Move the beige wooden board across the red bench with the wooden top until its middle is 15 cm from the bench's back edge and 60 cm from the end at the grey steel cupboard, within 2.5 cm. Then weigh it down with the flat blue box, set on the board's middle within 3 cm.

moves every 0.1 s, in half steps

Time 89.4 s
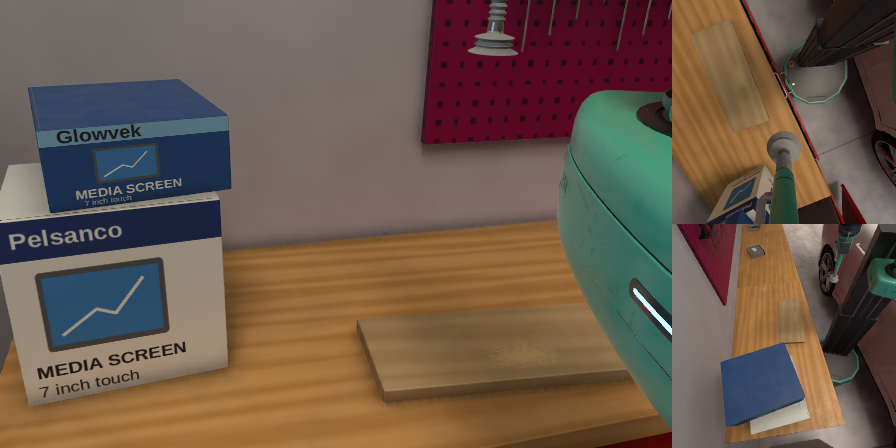C524 R536520392500600500492500400040e552413325

hold
R502506504500504500500
R509514510502512500500
R515524517502520502500
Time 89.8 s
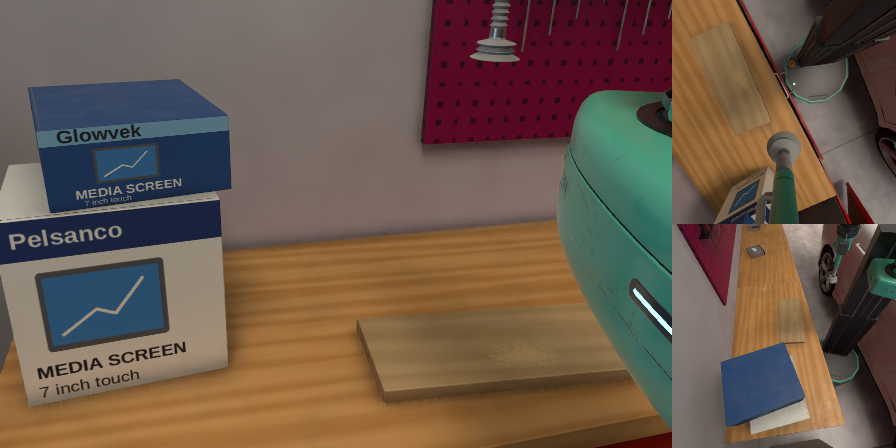C524 R537522393500600501486501401040e552413326

R521534523502528502500
R526542529504534502500
R528546530504536502500
R528546530504536502500
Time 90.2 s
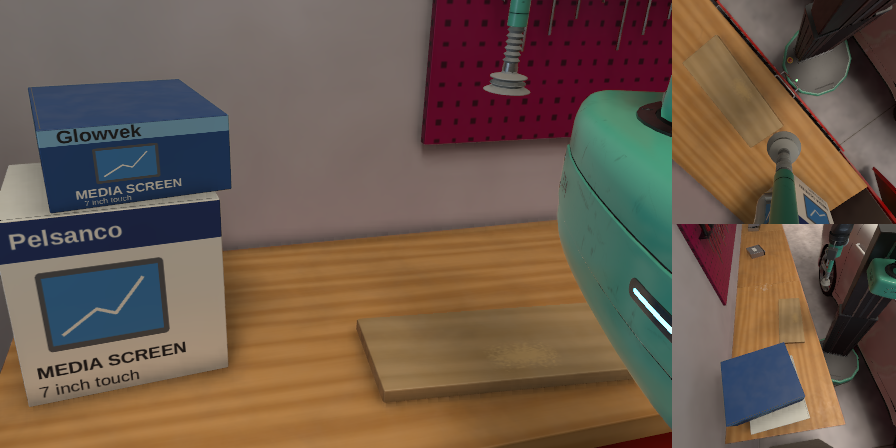C524 R543531399498600503462502407040e552414333

R528546530506536502500
R528544530506538502500
R530546528504538504500
R530546530504538504500
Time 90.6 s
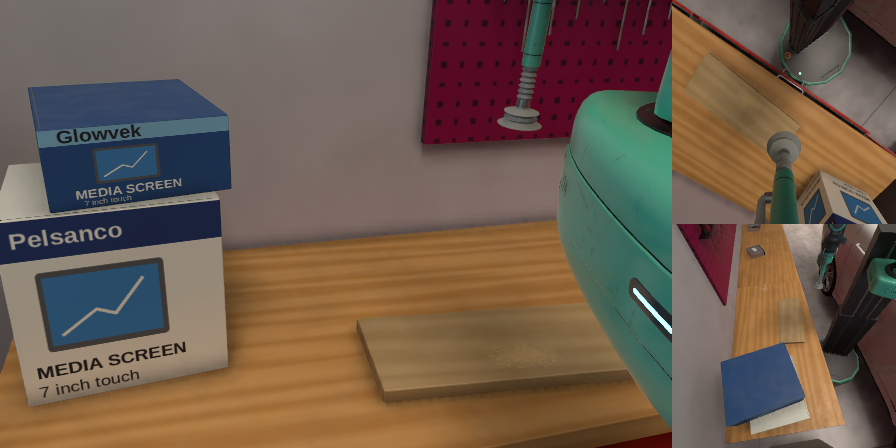C524 R549541405497600506439503421040e553417343

R530546530506536502500
R528546530506536502500
R528546528504538502500
R528546528504538502500
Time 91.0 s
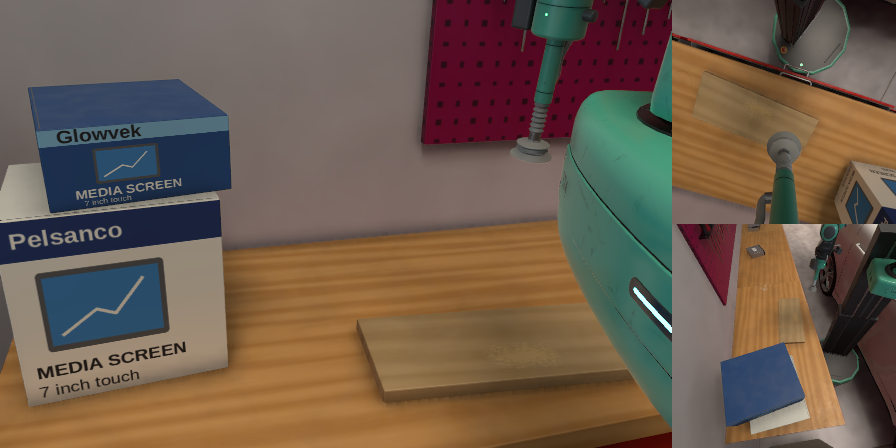C524 R555551411498600510419504441040e555421353

R528544528506538502500
R528544528506538502500
R528546528504536502500
R530546530504536502500
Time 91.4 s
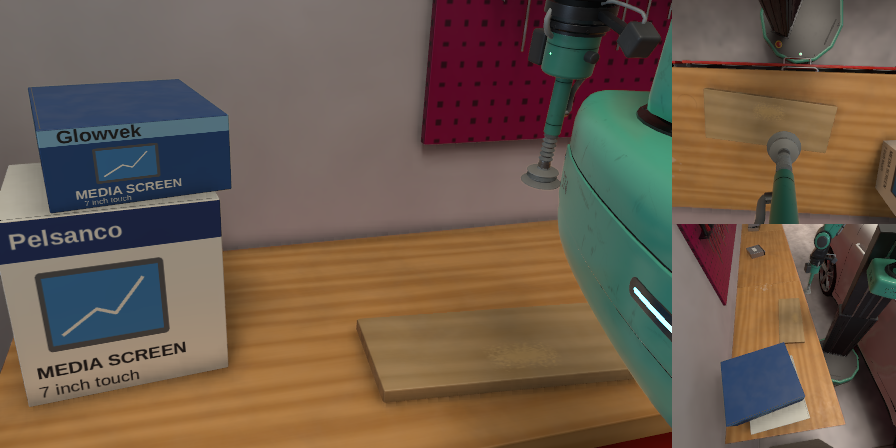C524 R562561418499599513406504465040e557427362

R530546528506538502500
R528544526506536502500
R525542525504534502500
R521536523504530502500
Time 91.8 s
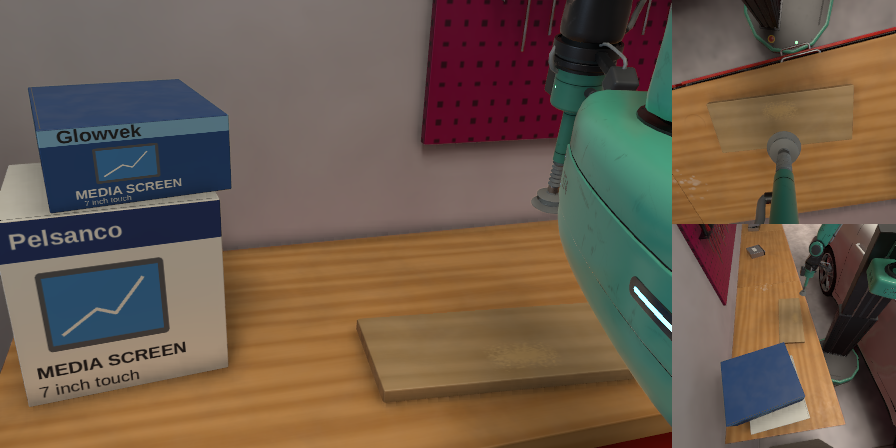C524 R568570424501599516400503491040e561434371

R515528517504522500500
R508516508502514500500
R502504502
hold
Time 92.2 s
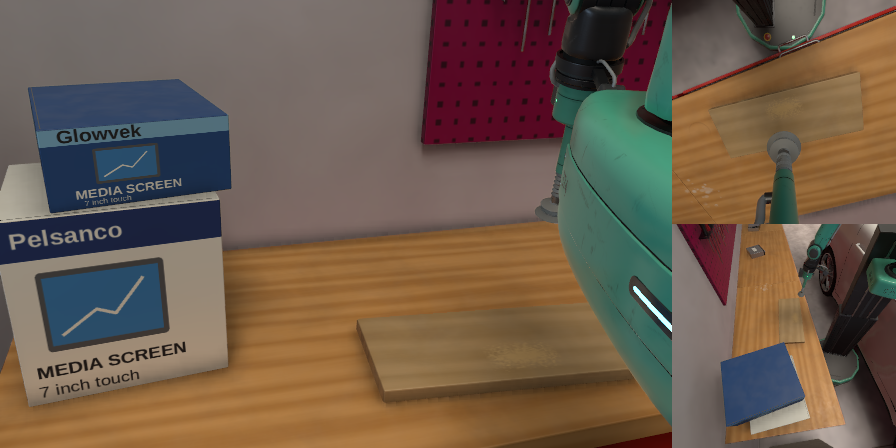C524 R569573426502599517400502500040e562437374

hold
hold
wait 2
R496498498
hold
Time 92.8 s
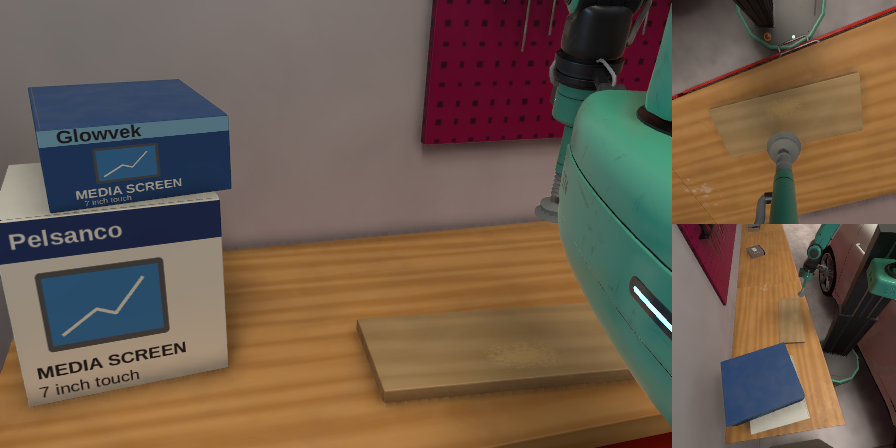C524 R569573426502599517400503499040e562437374

hold
hold
R498502498
R498510498e500510502
R498520500e500522500
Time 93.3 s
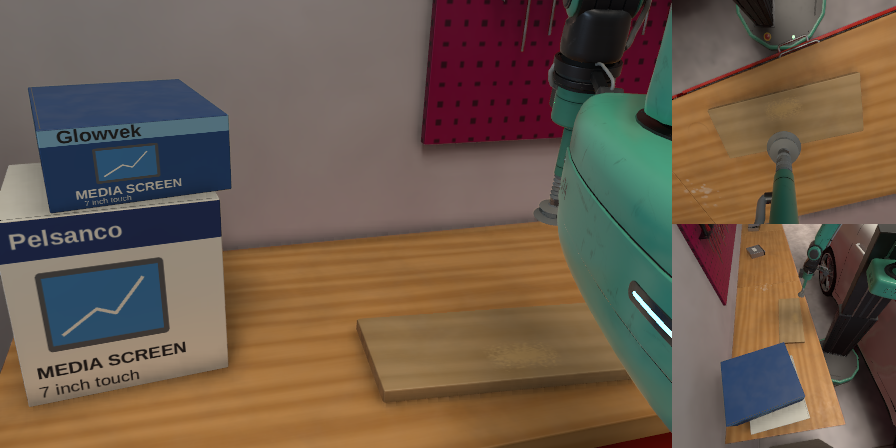C524 R569575425502599517400503499040e562438374

R498532500e500532500
R498540498e500538502
R498546498e500542506
R498542498e500540504
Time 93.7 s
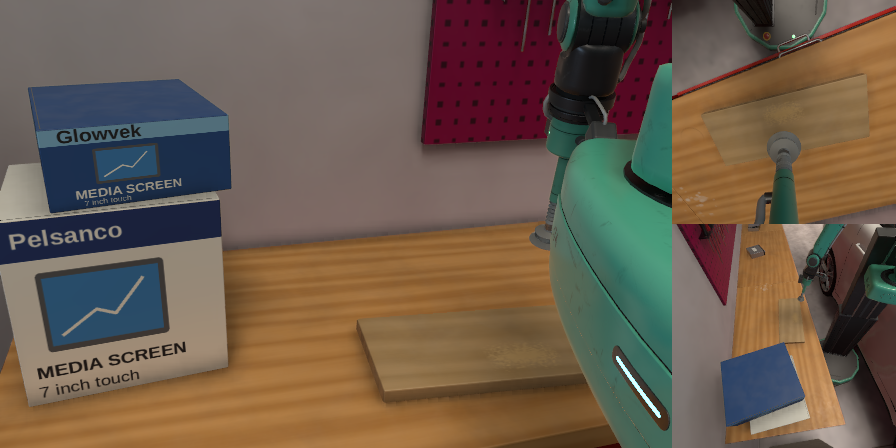C524 R569584425502599517400503499040e562446375

R498538500e500538502
R498534500e500536500
R498534498e500534498
R500532498e500534498
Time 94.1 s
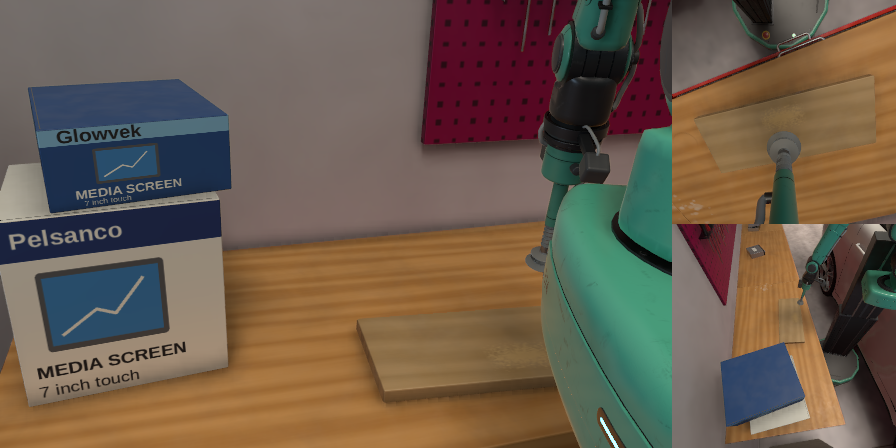C524 R569591426502599517400503499040e562454375

R500534498e500536500
R498536500e500536500
R498536500e500538500
R498536498e500538500
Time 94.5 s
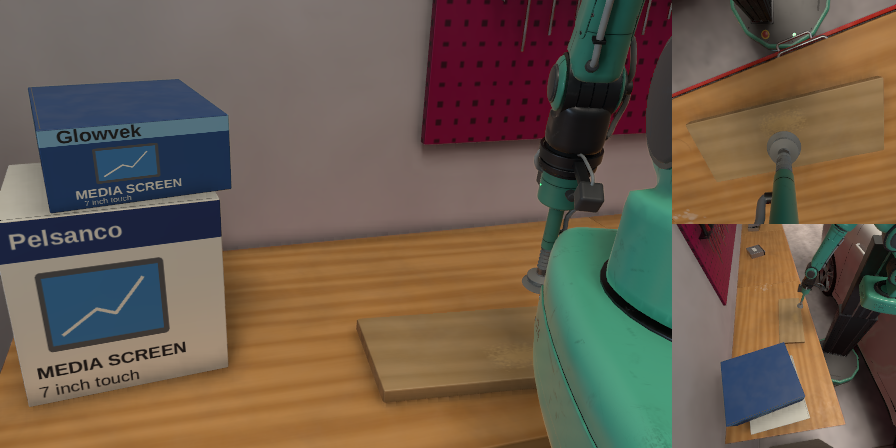C524 R569599426502599517400503499040e562461375

R498536498e500536500
R498534498e500534498
R498534498e500536498
R498536498e500536500
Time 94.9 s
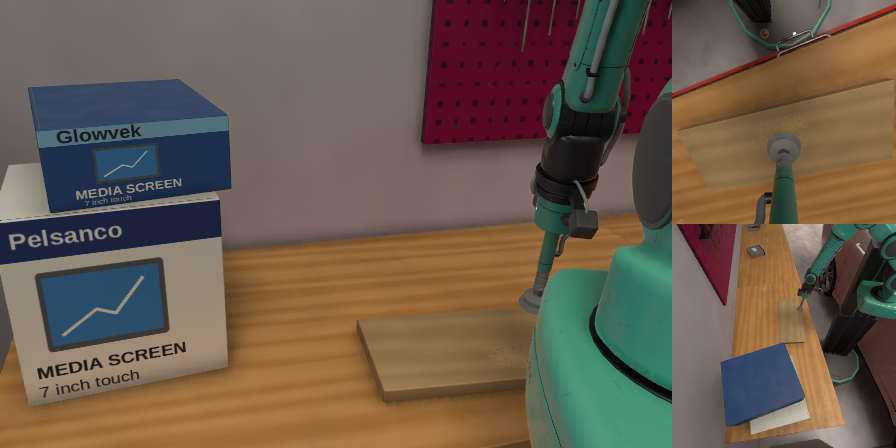C524 R569607425502599517400503499040e562469375

R498534498e500534500
R498532500e500534500
R500534500e500534500
R500534500e500534500
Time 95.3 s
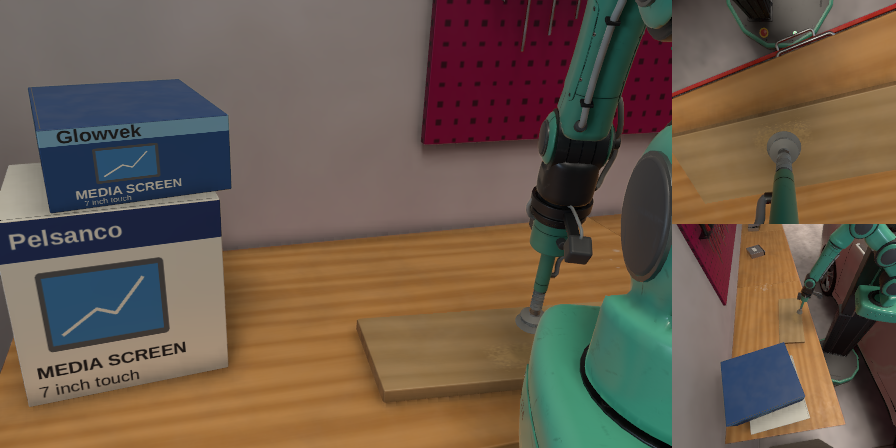C524 R569614426502599517400503499040e562477375

R498532498e500534498
R498534498e500534498
R498536498e500536500
R498534500e500536500
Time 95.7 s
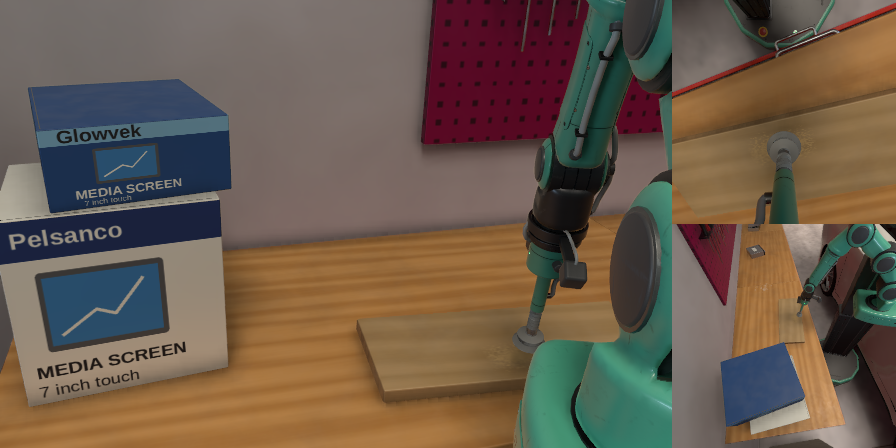C524 R569622425502599517400503499040e562484375

R498532500e500534498
R498524498e500528492
R500512498e500518492
hold
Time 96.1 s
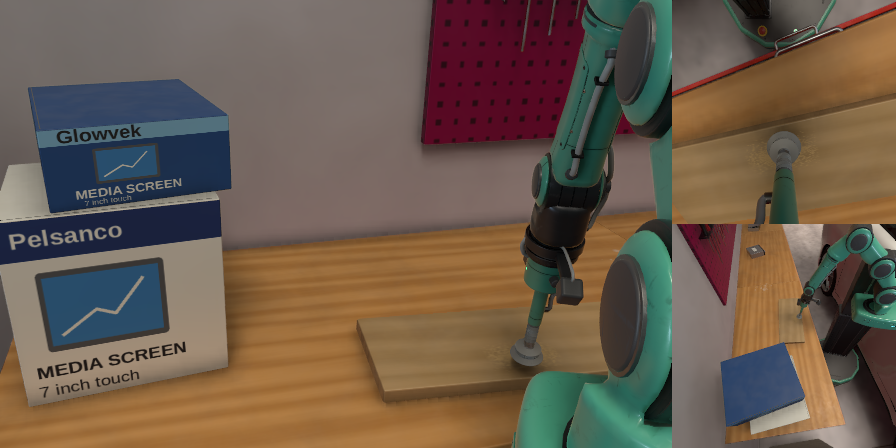C524 R569626426502599517400503499040e562490374

hold
hold
hold
hold
R496514504500500500460
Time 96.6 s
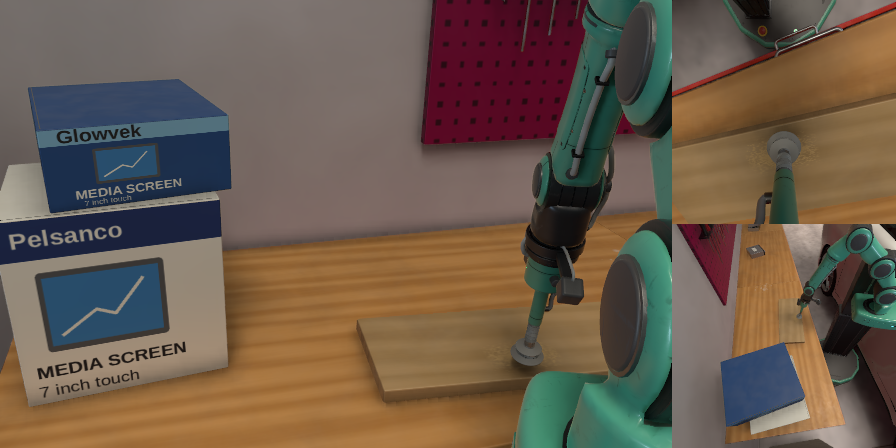C524 R569626426502599517400503499040e562490374

R497526510
R499530510
R498522508
R498516502502500500500
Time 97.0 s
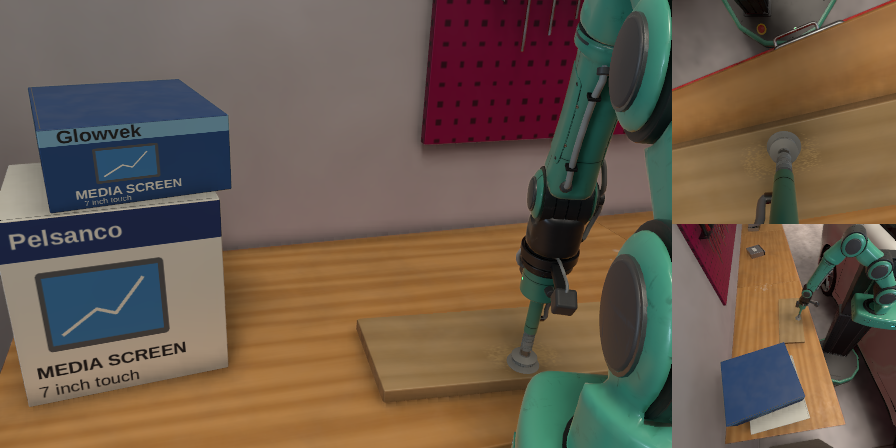C524 R569631428502599517400502499000e562494378

R498512498
R500512498
R500514498
hold
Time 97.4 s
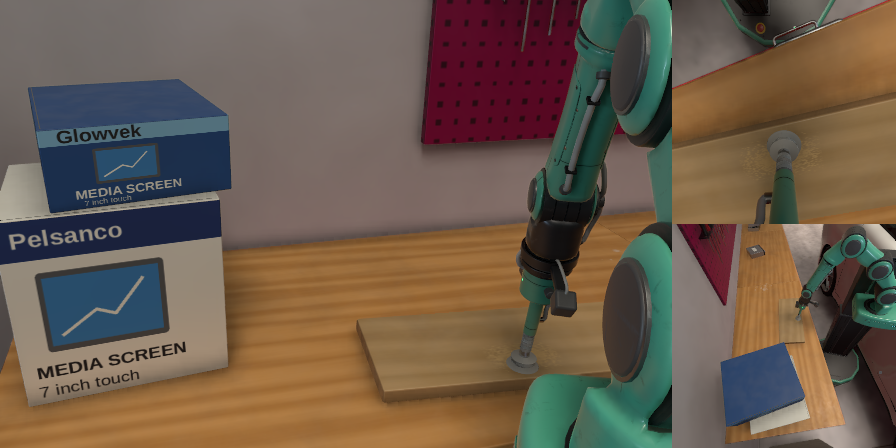C524 R569632428502599517400502499000e562495379

hold
hold
R490506509
R479502523504498500500
R464500544
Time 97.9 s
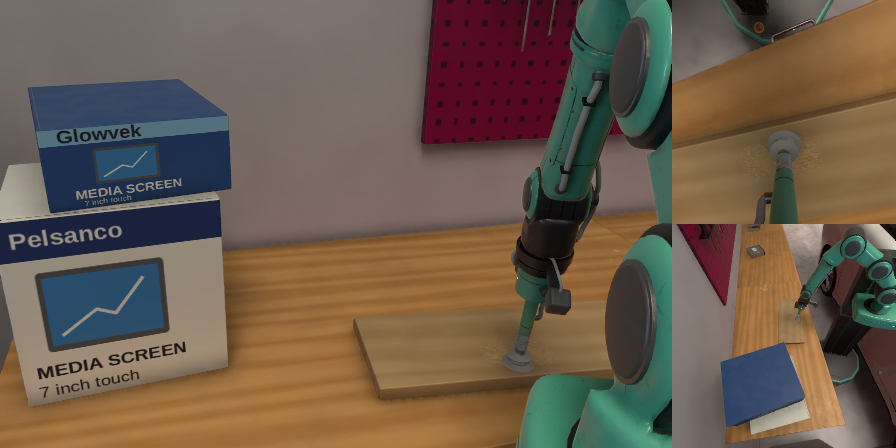C524 R568632429502599516400502499000e561496379

R451500561506496500500
R444498571508494502500
R440498575510494501500
R438498580510496501500
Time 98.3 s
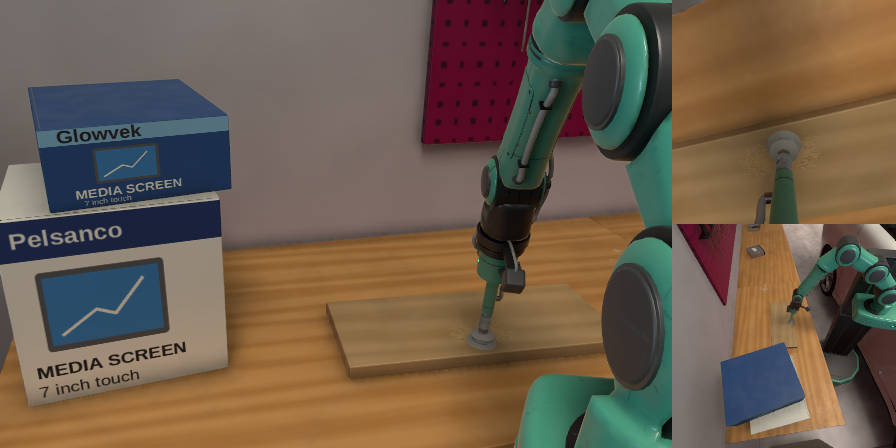C524 R556632444501598518400502496000e555501384

R436498582510496503500
R438498580510496503500
R438498578510494503500
R438498578510494505500
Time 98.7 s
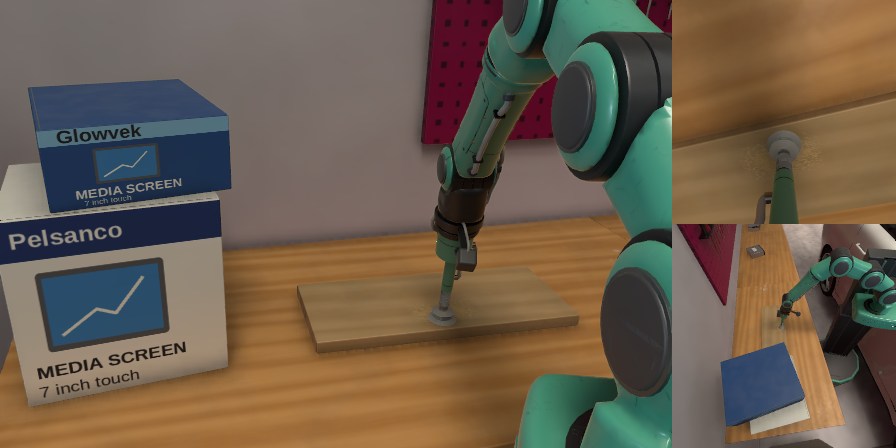C524 R543632459500598520400501494000e549509389

R438496578512496505500
R438496578512496505500
R436496580510494505500
R438496580510494507500
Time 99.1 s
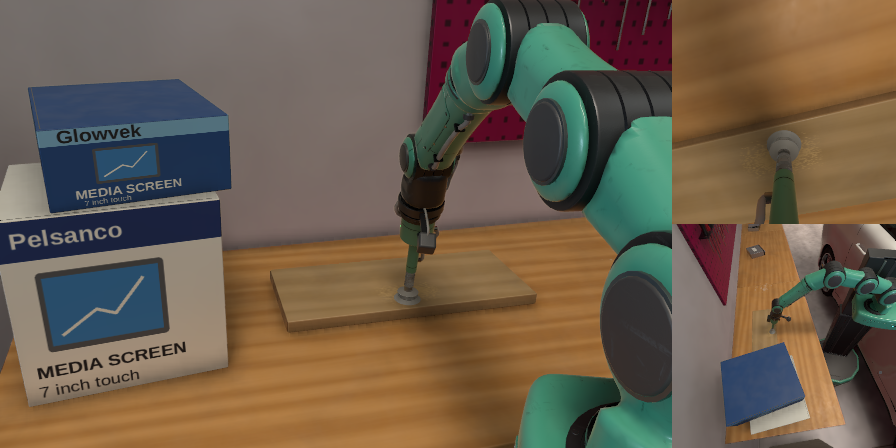C524 R531632474498597523400501491000e543520393

R440496579510496507500
R444496575510496507500
R448496571512496505500
R459496558512496505500
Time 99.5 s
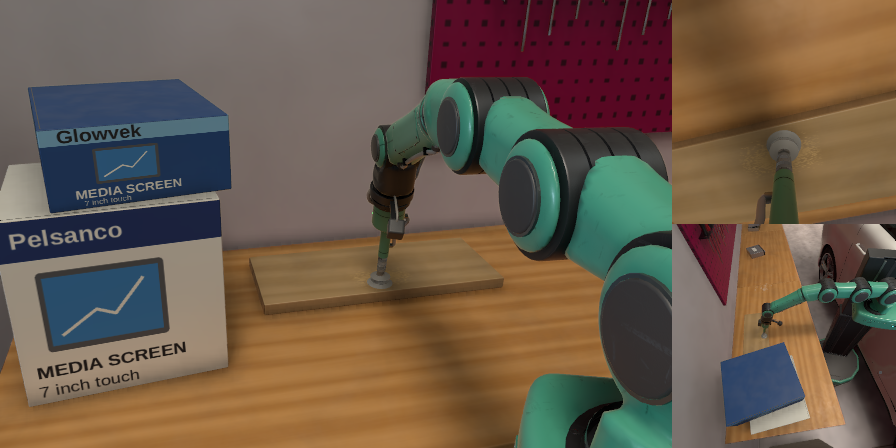C524 R521632487497597524401499489000e538538397

R469496548
R482498535510498505500
hold
hold
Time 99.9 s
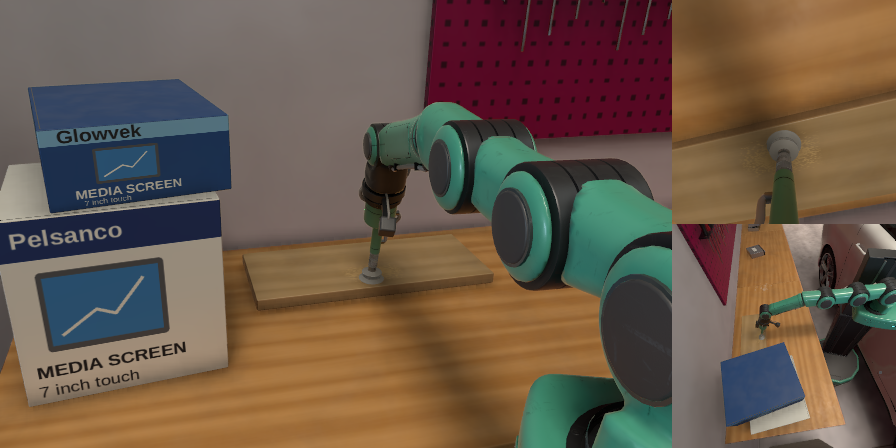C524 R518632489496597526401499489000e537549397

hold
R495498518506498504530
hold
hold
hold
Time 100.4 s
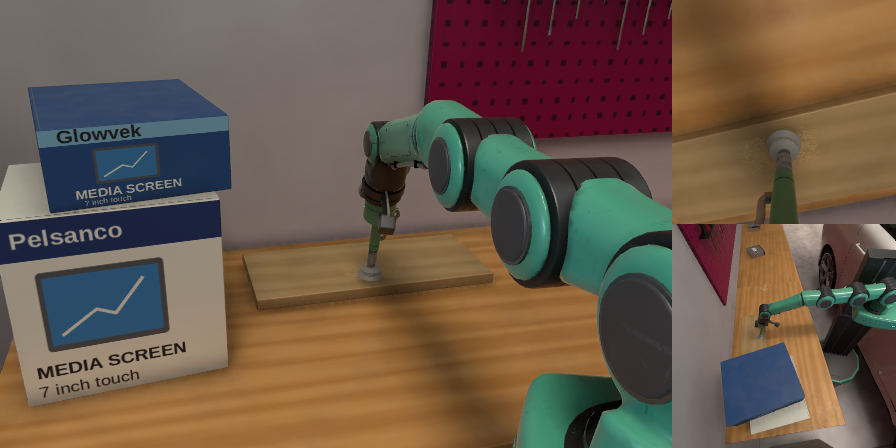C524 R517631492495596528401498488040e537547397

R500506500502500502500
hold
hold
R502502496
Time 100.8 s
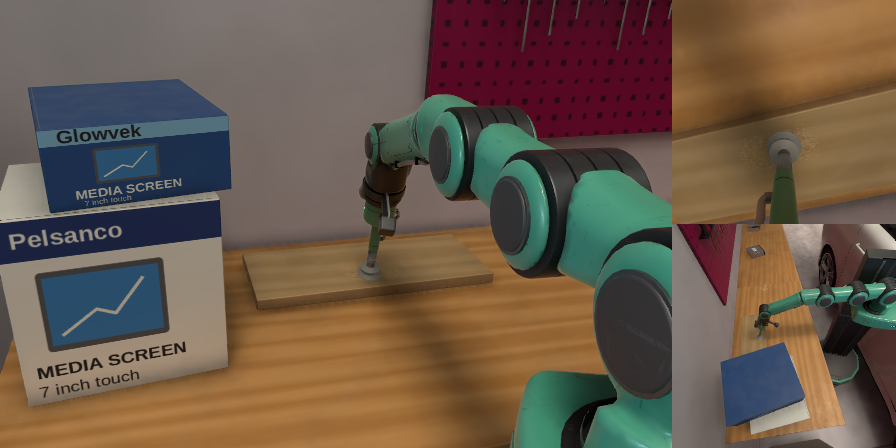C524 R517631492494596528401497488040e538545397

hold
hold
hold
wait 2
R502500496
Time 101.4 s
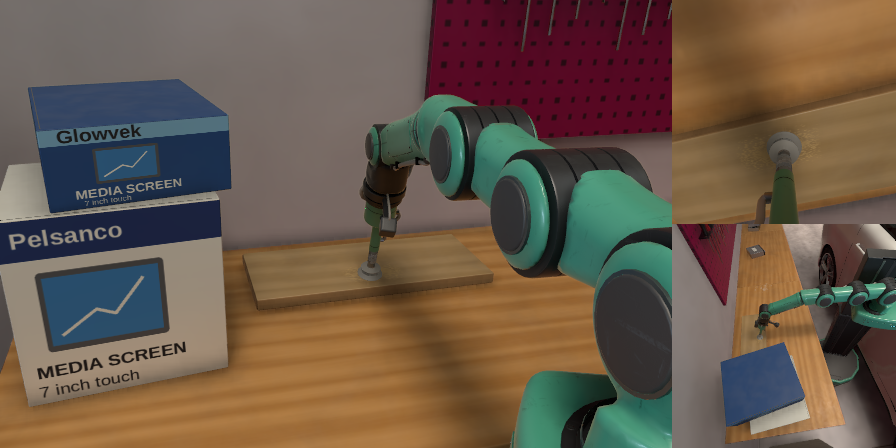C524 R518632492494596528401497488040e538545397

hold
hold
hold
R500496498
R500488498e498490498
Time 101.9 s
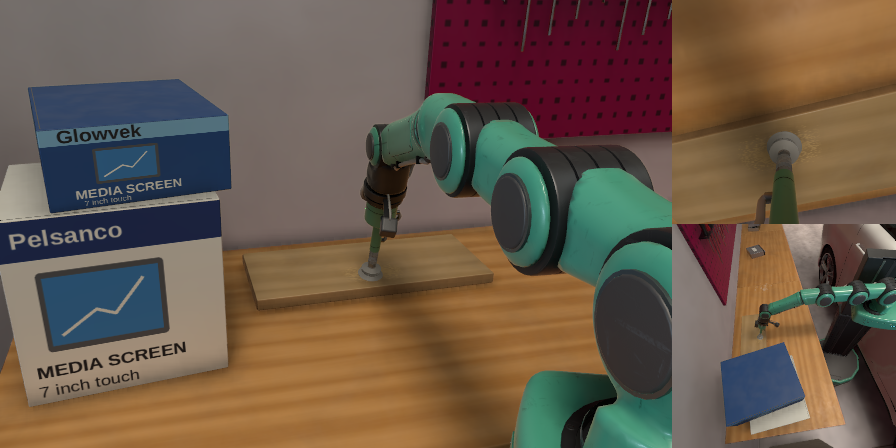C524 R518631492494596528401497488040e538544397

R500476498e500478500
R500462500e500466500
R500454500e500458500
R500450498e500450500
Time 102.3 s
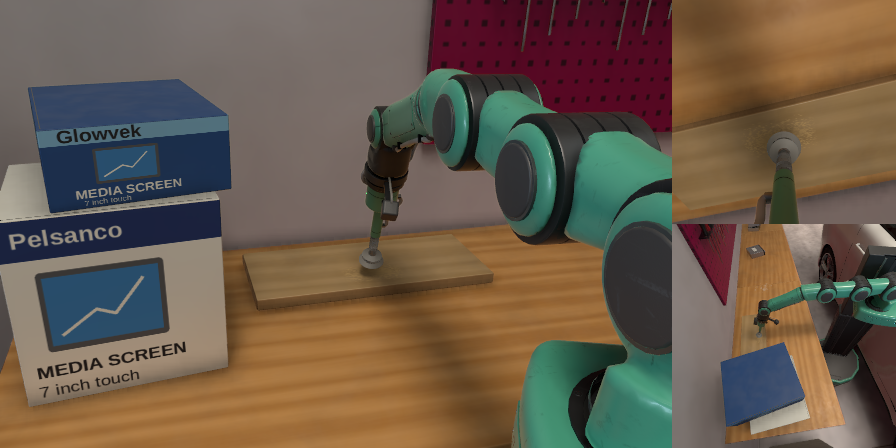C524 R518623492494596528401497488040e538537397

R500440498e500444500
R500440498e500446500
R500448498e500452500
R500452496e500454500
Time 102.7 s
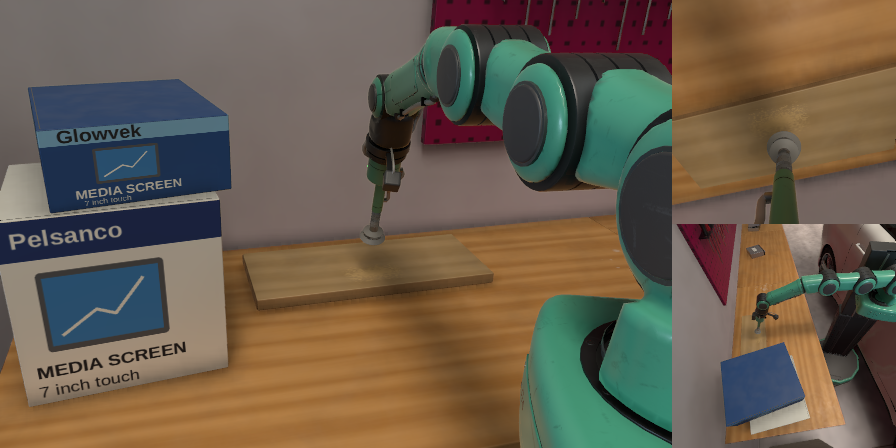C524 R518613492494596528401497488040e538526397

R500452498e500456500
R500452498e500456500
R500452498e500454500
R500452498e500454500
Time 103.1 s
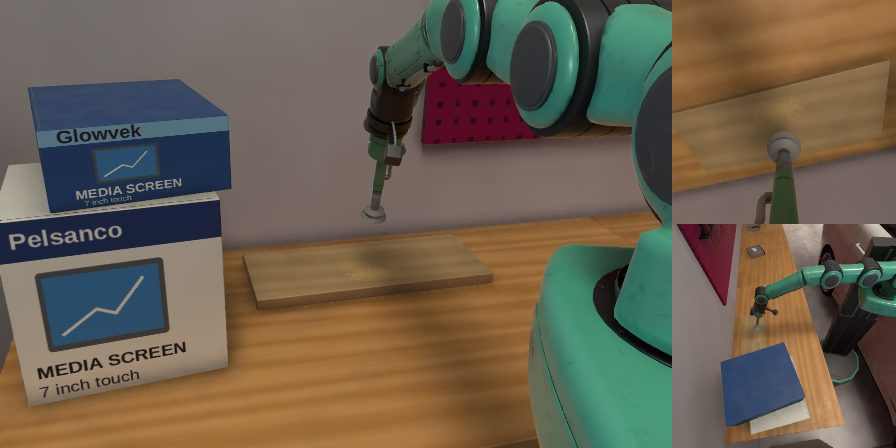C524 R518602492494596529401497488040e538516397

R500452498e500456500
R500454496e500456500
R500454496e500456500
R500452498e500454500
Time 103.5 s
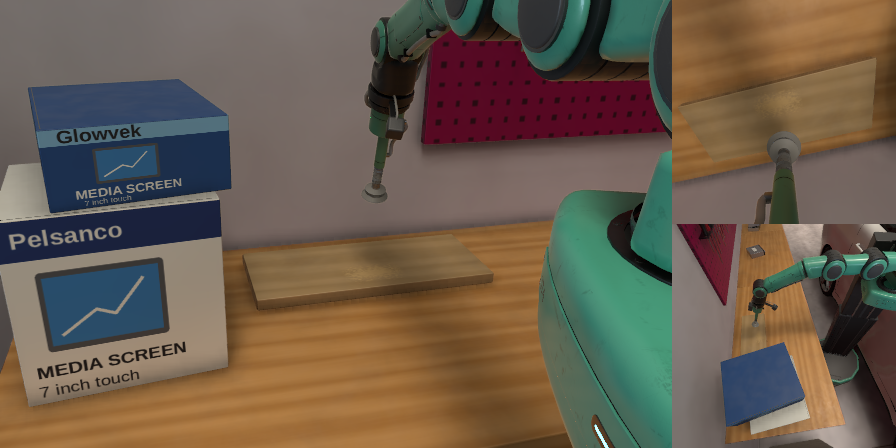C524 R518594492494596528401497488040e538506397

R500450498e500454500
R500454498e500458500
R500464498e500466500
R500478496e500480500
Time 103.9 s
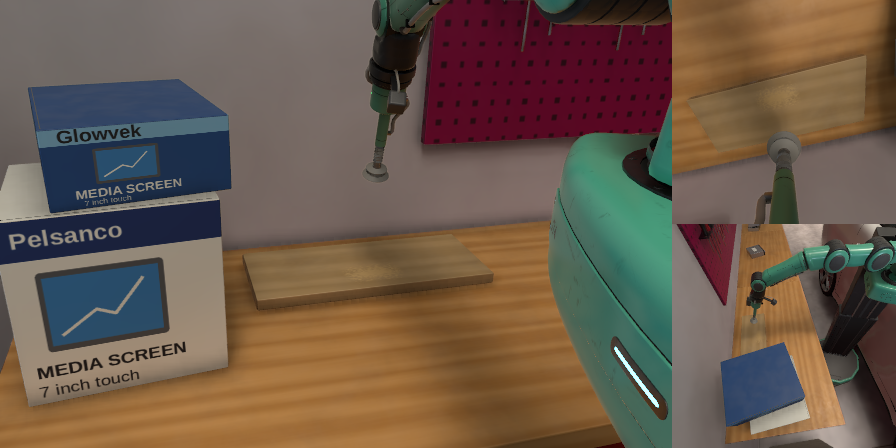C524 R518584492494596528401497488040e538497397

R500488498
hold
hold
hold
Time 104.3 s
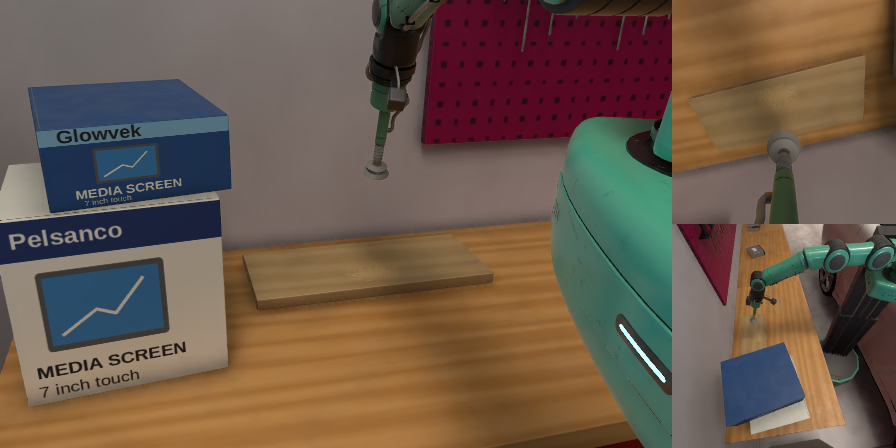C524 R518583492494596528401497488040e538497397

hold
R493488482500498500500
R484478467500496500500
R473460447502492500500
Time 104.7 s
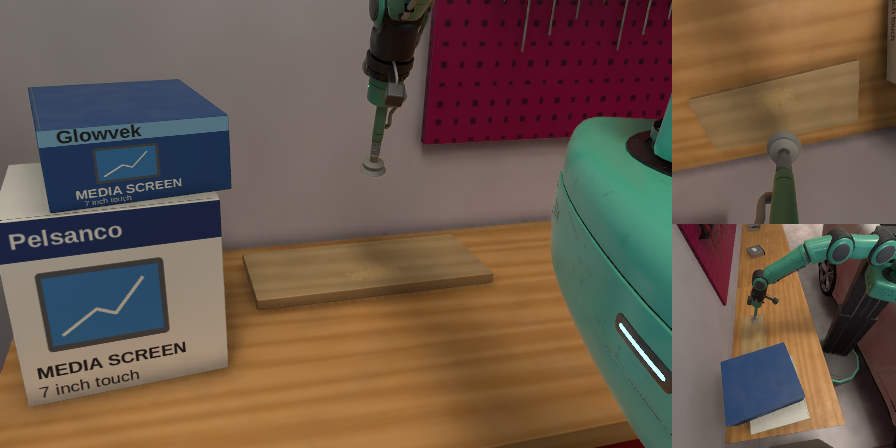C524 R516581488493596528401497486040e537488396

R466454428500488500500
R459444416500486500500
R457446408498486498500
R455442408500486498500
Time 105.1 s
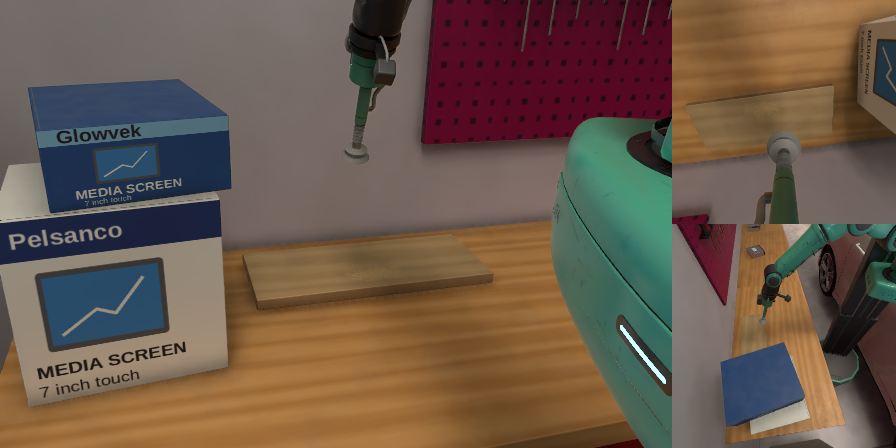C524 R507569471491595529403498476040e534463388

R455442408500486498500
R457442410498486500500
R457442410498486500500
R457440410498486500500
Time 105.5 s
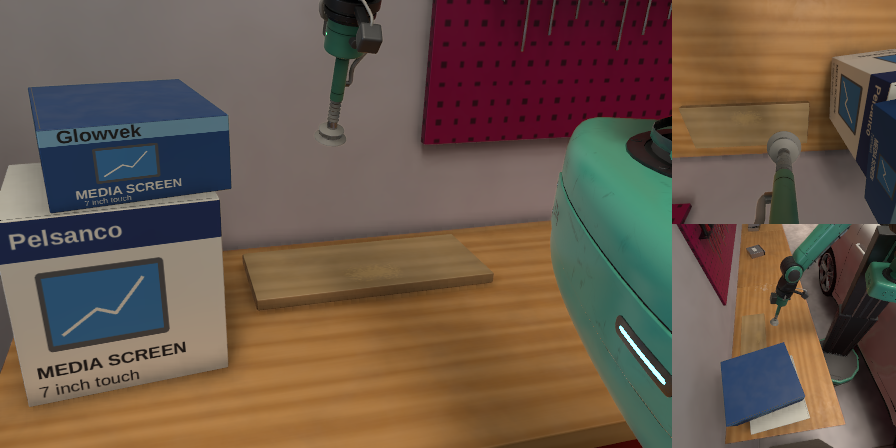C524 R498557452488595529406499466040e531446375

R455442412498486498500
R449442415498484498500
R441446419498484500500
R428450432498484500500
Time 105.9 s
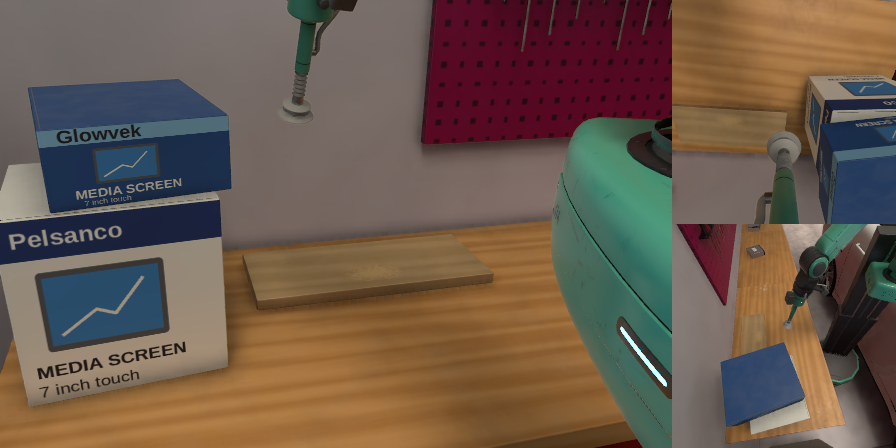C524 R486545434486595527410499456040e530435362

R415458445500484500500
R400470468500484500500
R391484488500484500500
R390498510498484500500
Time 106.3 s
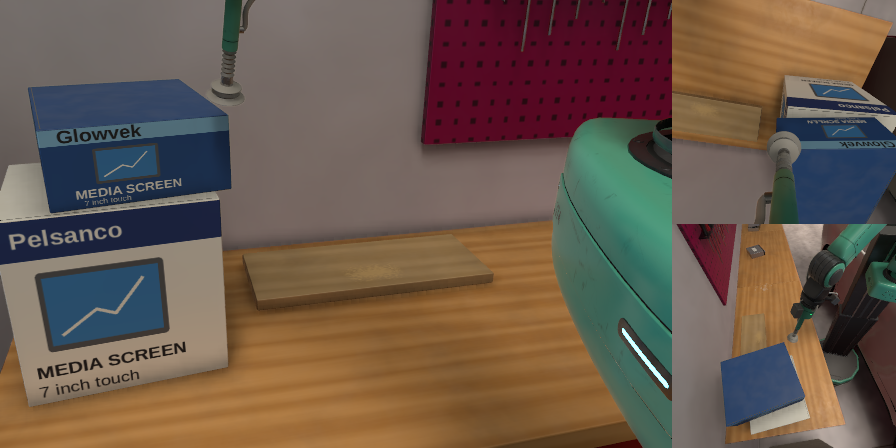C524 R465540429484595526416500446040e523435358

R391504524498486500500
R400506530500488500500
R411506525502490500500
R435504520502492502500
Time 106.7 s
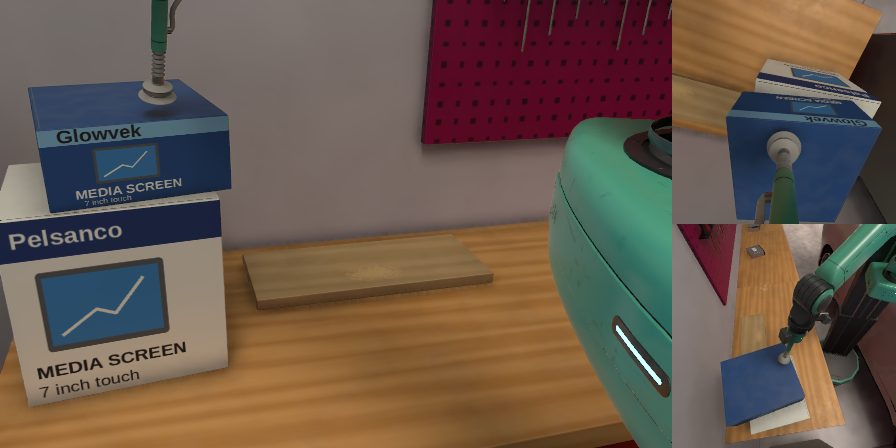C524 R444542434483596524421501439040e510448364

R457502512
R482498505500498502500
R496496500
hold
